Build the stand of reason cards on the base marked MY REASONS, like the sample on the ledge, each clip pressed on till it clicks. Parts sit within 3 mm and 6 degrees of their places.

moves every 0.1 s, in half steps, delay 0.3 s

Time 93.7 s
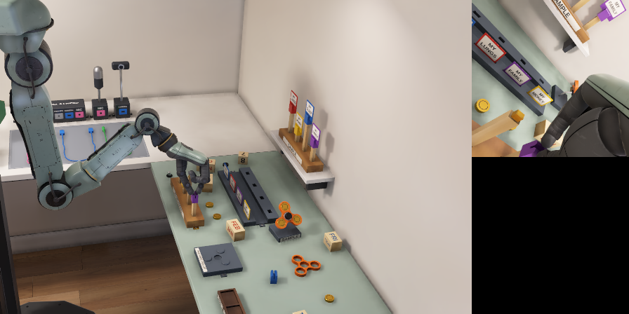C530 R486760648512596475598492517000t519543649i522568651m508552589r487548580e383755632

R498544499
hold
hold
R501540496
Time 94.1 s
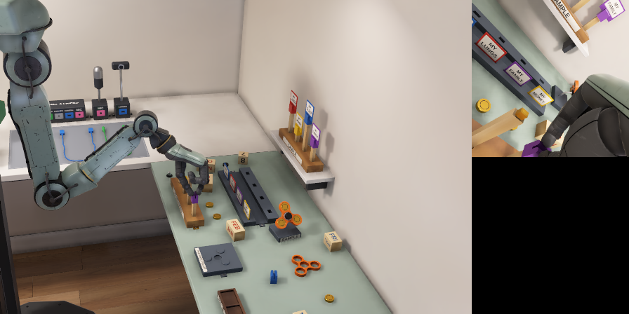C530 R486761649514596475598490517000t517544647i521569650m508552588r487549578e381755631

R501540496
hold
R501528496
R502510497
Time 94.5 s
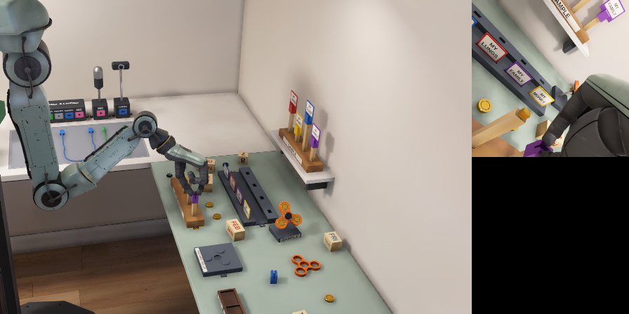C530 R485761649515596475598489517000t515545647i521571651m508552586r487549577e380755631

R503494495
R503480495
R517472482t503506499i501494498m500500499r500500499
R536476464500502500500i500498499
R554492445497506501500t501499500i500502500r500499500
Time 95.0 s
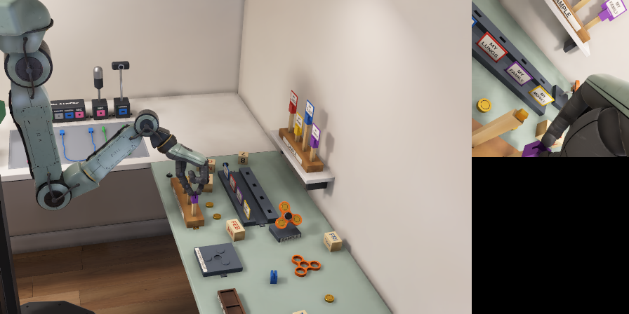C530 R486760648512596475598492517000t518544648i522566650m508552586r487549577e383755632

R566510433497506501500t501491501i499510501m500500502r500499502
R571516430496508499500t500485501i498517501m500500504r500499504
R571518430496510499500t500486501i498516501
R569520429497510498500
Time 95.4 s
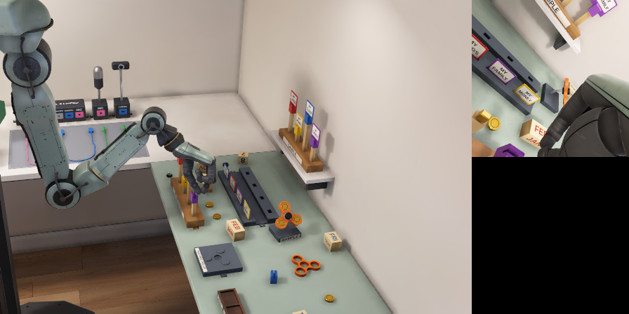C530 R495756639511596473599493515000t519546647i522564649m508552586r487549576e393754632

R569522429495510497500
R571522430494510498500
R571520430494510498500
R571520430495510497500
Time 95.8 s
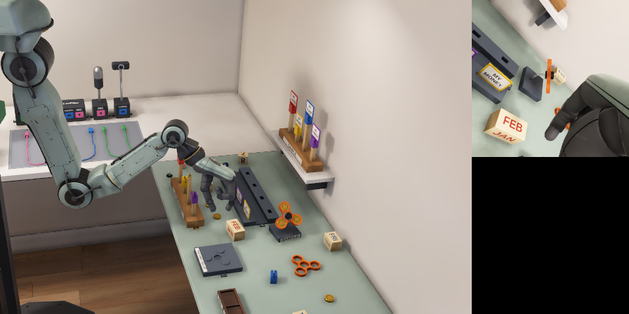C530 R508760625509595471599493509015t520532648i521580650m508552589r487548580e401752631

R571522430495510497500
R570522431494510498500
R570522431496508499500
R566522433497506498500
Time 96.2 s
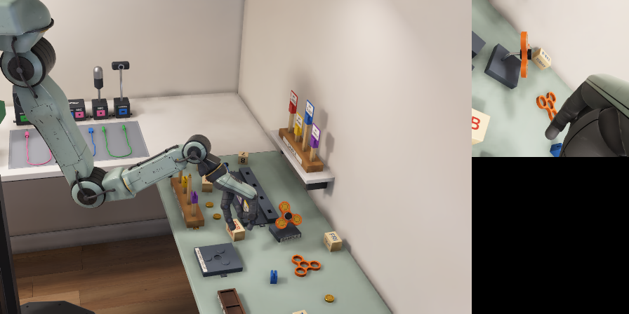C530 R524765609507594467600493501017t520531648i520581650m508552590r487548580e412748627

R558526438497506498500
R542528451497504498500
R527528467498502496500
R513520484
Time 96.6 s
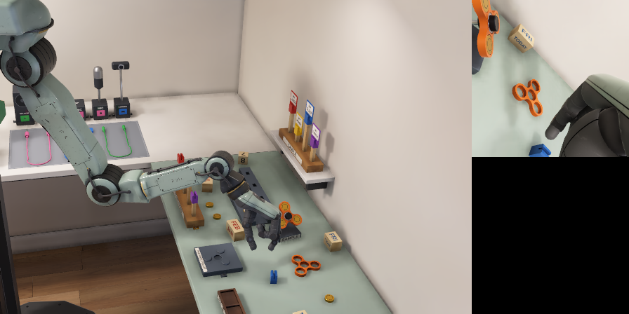C530 R540770592504593464600494494017t520531648i520581650m508552590r487548580e427741621

hold
hold
hold
hold
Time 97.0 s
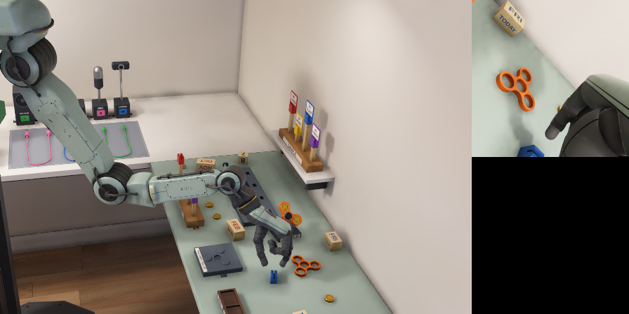C530 R545775586504593463599493493017t520531648i520581650m508552590r487548580e429739619

R501514496
R502528489497498501500i500499500
R503534488t500504500i500496500
R502528489
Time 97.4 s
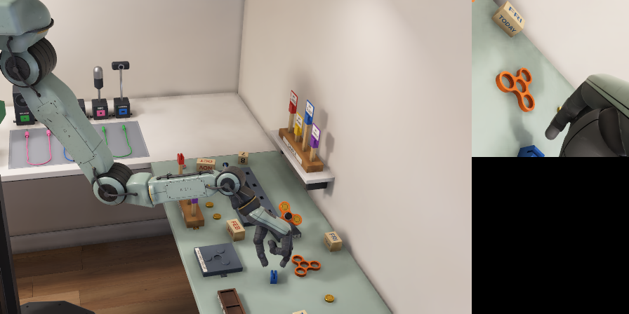C530 R545776586505593463599492493017t520531648i520581650m508552590r487548580e429739619

R500520493i500496500
R499514494t500503500i501496500
R499508497i501496500
Rt499503500i500496500
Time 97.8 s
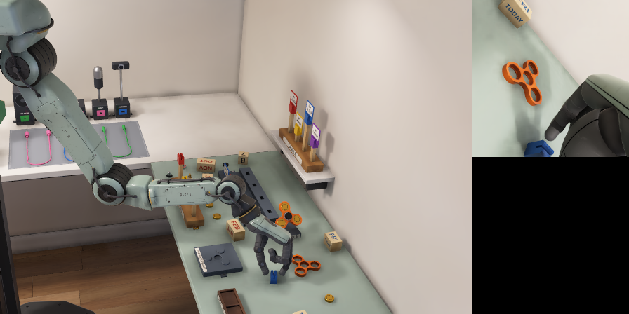C530 R546782583504592462600493494013t520534648i521578650m508552589r487548580e429739619

Rt500503500i500496500
Ri500496500
R500498500t500503500i500495500
R500492500t500506499i501493498m500500499r500501499
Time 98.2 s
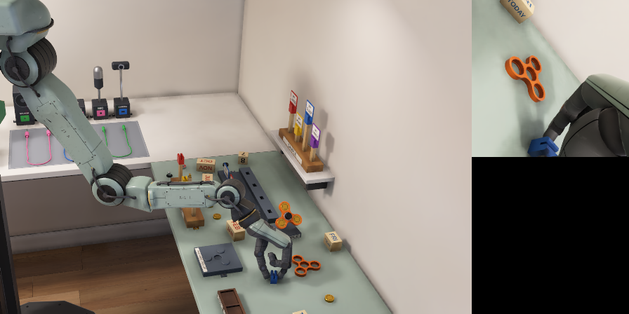C530 R546784583504592462600493494008t520536648i521574650m508552590r487548580e429740619

R500484500t501514496i502486495m500500496r500500497
R500474500t502522492i503480491r500500496
R500472500i503481492m500500496
R500482500t503522492i504480492m500500496r500500496
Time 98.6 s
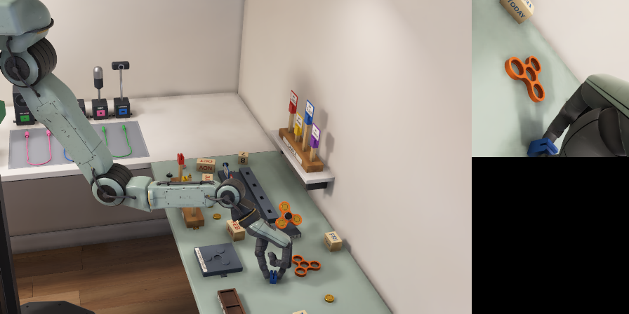C530 R546783583505592462600492494005t519538649i521571651m508552589r487548580e429740619

Rt503521493m500500496
Rm500500496r500500497
Rm500500496r500501497
R499496502
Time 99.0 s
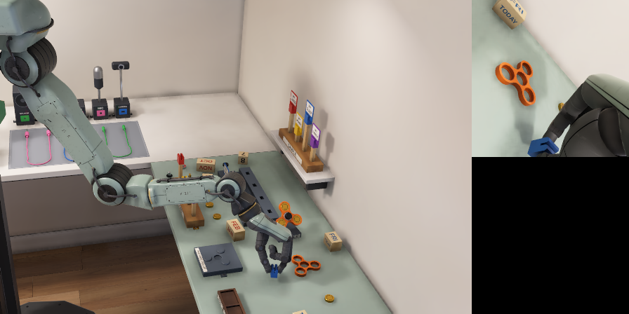C530 R546778583505592462600492494003t519540648i521570650m508552584r487548575e429739618

R496476507i502479492m500500496r500501497
R487458516500498500500
R468456541500496500500m500501497r500501497
R447464565500496500500
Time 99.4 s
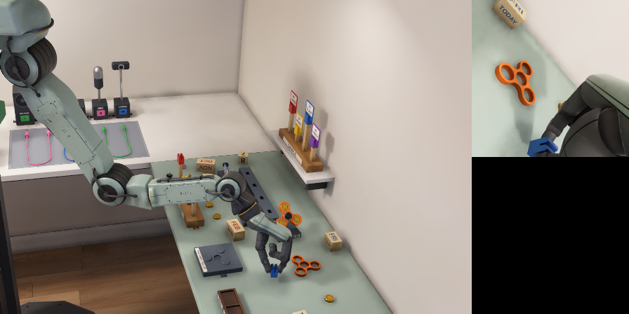C530 R545777583504592462600493494003t519540648i523570650m508552579r487549571e429739619

R437468576500496500500
R436470578500494500500t504521493r500502499
R438472579502494501500
R438474579502494501500
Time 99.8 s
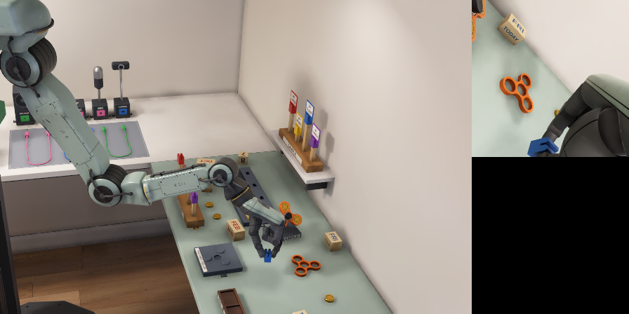C530 R539769591506592462600492496003t519540648i522570650m508553576r487550568e424743622

R436474578500492500500
R435474579500492500500
R437472580502492501500
R438472579502492501500
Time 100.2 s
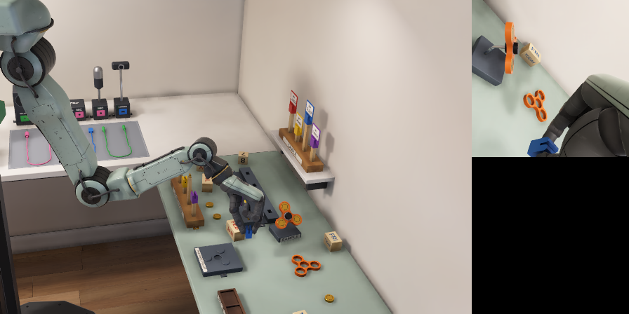C530 R524762611510592463600490502003t520540648i522570650m508553576r487552567e410749629

R438474579502492501500
R436474578502494501500
R436472578500494500500
R437474580500494500500
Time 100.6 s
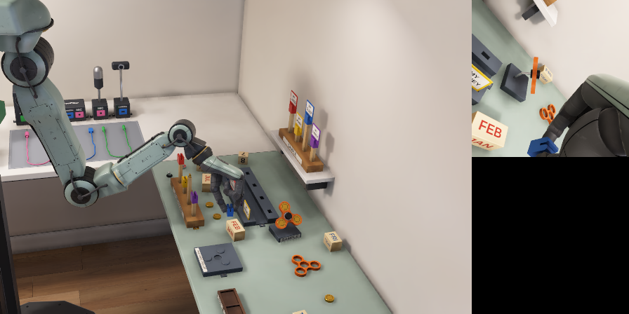C530 R511756626512592463599490507003t520540648i522570650m508553576r487552567e403751632

R437474580502494501500
R438474579502494501500
R441478574502494501500
R447484568
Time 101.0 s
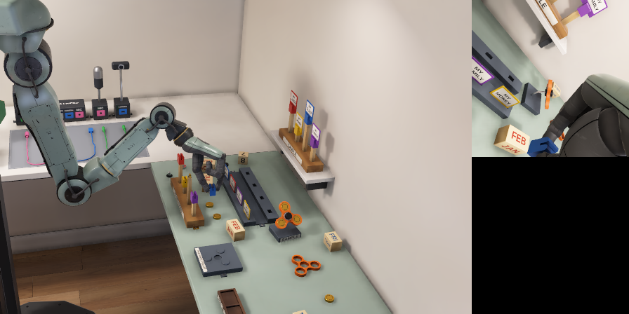C530 R498750643515592464599489512003t520540648i522570650m508553576r487552567e395753636

R460496553499498502500
R474508535499498502500
R485508519
hold
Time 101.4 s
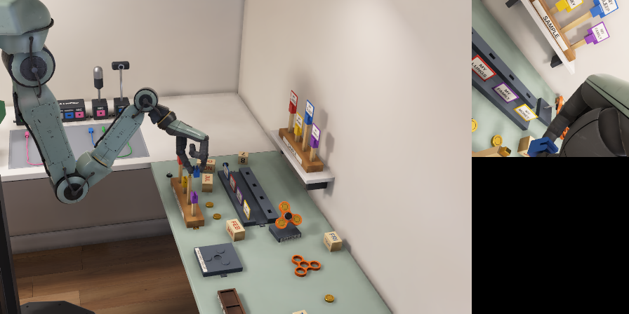C530 R485746659517592465598488516003t520540648i522570650m508553576r487552567e392754639

R500500500
hold
hold
R502504501502498501500
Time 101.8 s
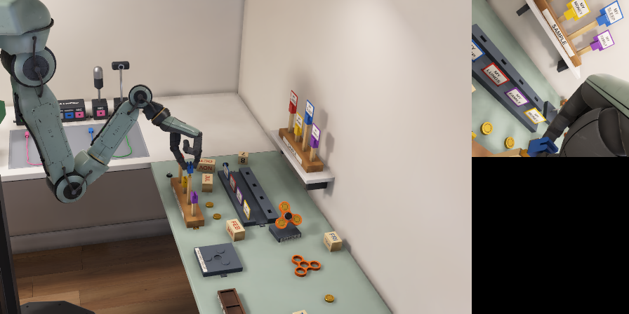C530 R481747664517592465598489517003t520540648i522570650m508553576r487552567e390754639

R501510503501498503500
R500512500498498503500
R500510500
R500510500
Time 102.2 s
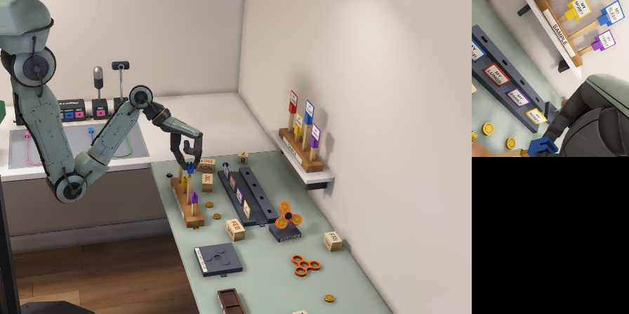C530 R481747664516592466598489518003t520540648i522570650m508553576r487552567e390754639

R500510500
R500510500
R500510500
R500508500
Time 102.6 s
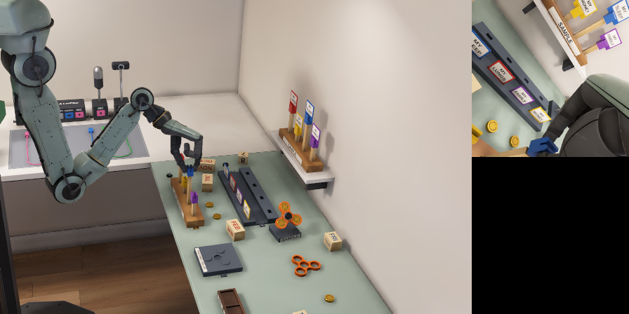C530 R481750664515592465598491519003t520540648i522570650m508553576r487552567e389754639

hold
hold
Rt502512497i501488496
Rt500501500i500499500
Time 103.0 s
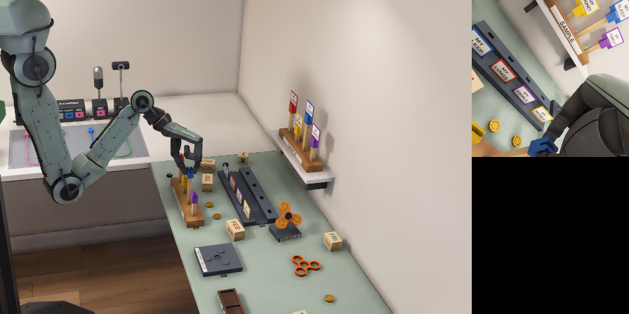C530 R481751664516592465598491519003t520540648i522570650m508553576r487552567e388754638

Rt500499500i500501500
R500502500
Rt500499500i500500499
Ri500501500
Rt501498500i500502500
Rt501498500i500502500
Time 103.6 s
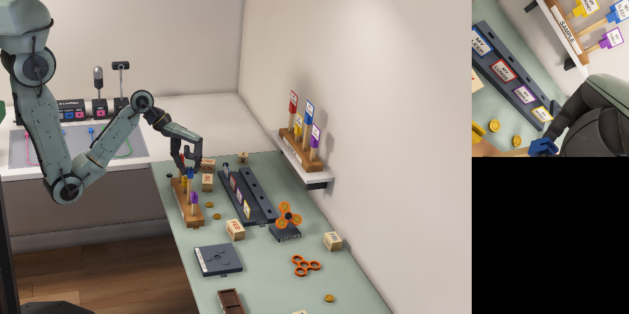C530 R481752664515592465598491519006t519538648i521572650m508553576r487552567e388754638

hold
Ri500502500m500498504r500498505
R500494500503500499500i499502500m500499509r500499506
R501486498509498501500i499502500m500499506r500499506
R502478497513498502500t500502500i500498500m499501510r500498509
R502474497515500503500t499504500i500496500
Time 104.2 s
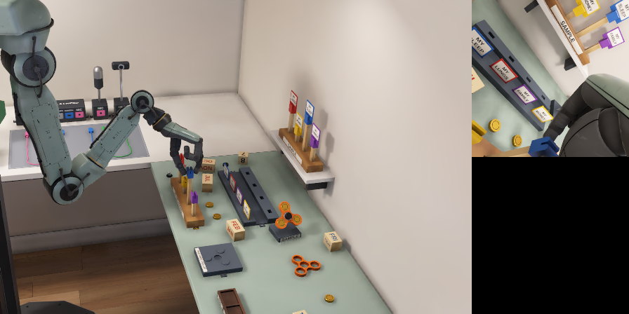C530 R481752664515592465598491519009t520535648i521575650m508552578r487551570e388754638

R501476498515500503500
Rt499503500i500496500
Rt500503500i500496500
R498506499t500503500i500496500
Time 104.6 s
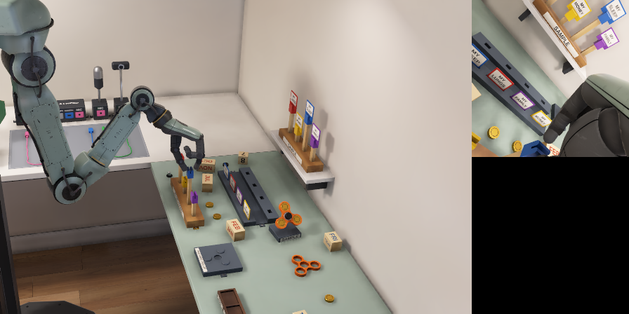C530 R481747664514596474598490518006t520538648i521574650m508552589r487548579e390754638

R498512499t500503500i500496500
R500518500t500503500i500496500
R500522500i501497499
R498528499t502506498i501493497m500500498r500500498
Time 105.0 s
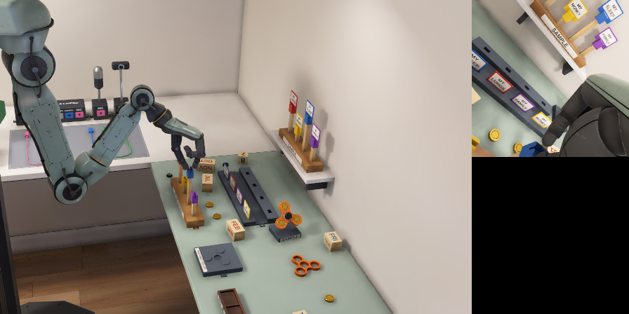C530 R481747664514596477598490518001t519541648i521569650m508553589r487548580e391754638

R498530499m500500497r500500497
R500522500t502509497i501491497m500500496r500500497
R500516500t503510497i502490497r500501497
R498514499t503511498i502488497m500500497
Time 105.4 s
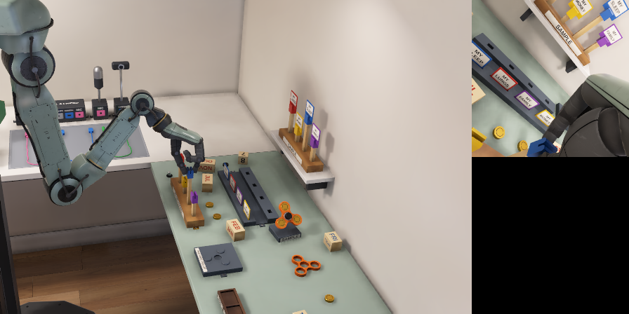C530 R481751664514596476598490518004t518539649i521571650m508553589r487548579e388754637

hold
Rt504512497i502486496m500500498r500500498
hold
R501512498t504514496i502484495m500500498r500500498
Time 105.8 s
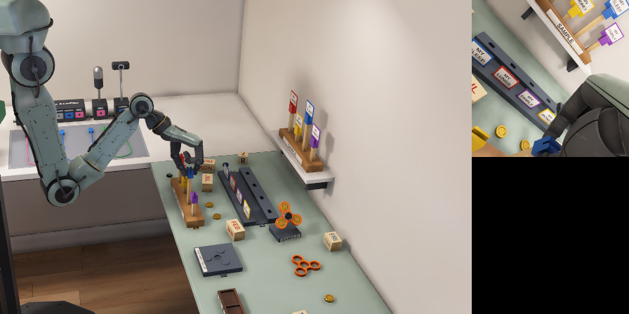C530 R481753664515596477598490518003t518540648i521572651m508553585r487549576e386755636

R501514498t504515495i503483494
R500518500
R498520499t505517495i503481493m500500499r500500499
R498520499
Rt505519495i503479493m500500498r500501498
R501518498t504520494i504479492
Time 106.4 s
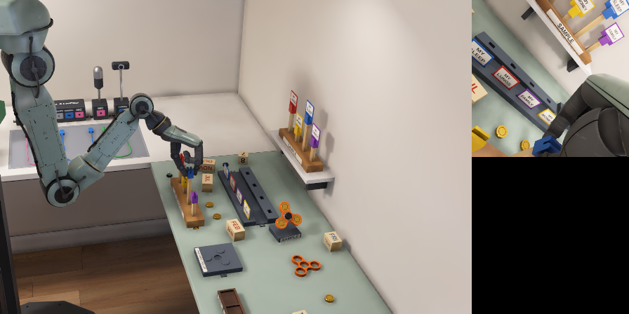C530 R481753664515596477598489518003t518540648i522571651m508553582r487549573e386755635

Ri504478492
Rt505521493i504476491m500500499r500500499
R501520498
R501522498t506523492i505475490m500500498r500500499
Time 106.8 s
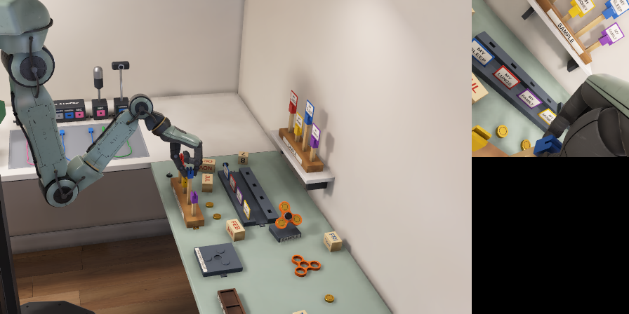C530 R481753664515596477598489518002t517541648i521571651m508553581r487550572e385755635

R501520498t506524491i505474489
R498520499
R500514500t507525491i498473488m500500499r500501499
R500508500t508525491i496472487
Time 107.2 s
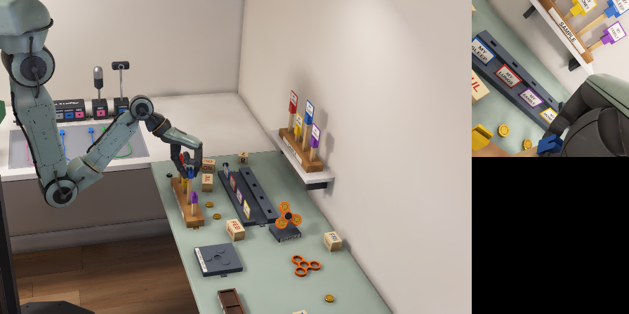C530 R481755664515596477598489518002t516541648i522571651m508553580r487550571e385755635

hold
Ri504478491m500500499r500500499
Rt506521492i501482492r500500498
R500490500t506525490i501477489
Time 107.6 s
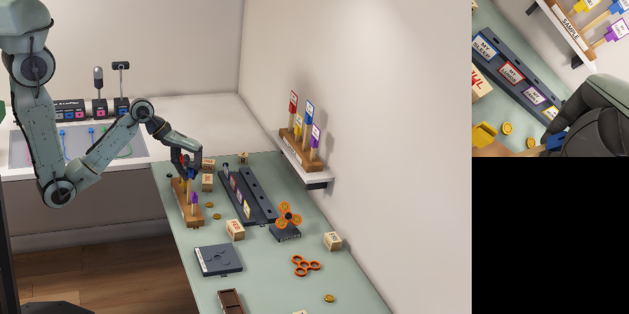C530 R481757664514596477598490518000t516544647i523566649m508554577r487551570e383755634

R502468501t506527489i502473487
R503448499t507525490i504475489
R503444499t506519493i503482493m500500499r500501499
R503450499
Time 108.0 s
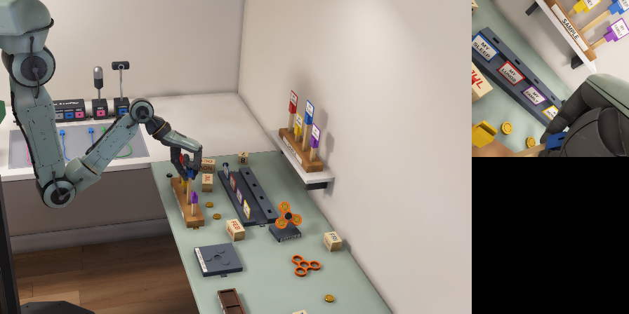C530 R481757664514596477598490518000t517544647i523567649m508554576r487551568e384755634

R502464501
R500478500
hold
R500498500
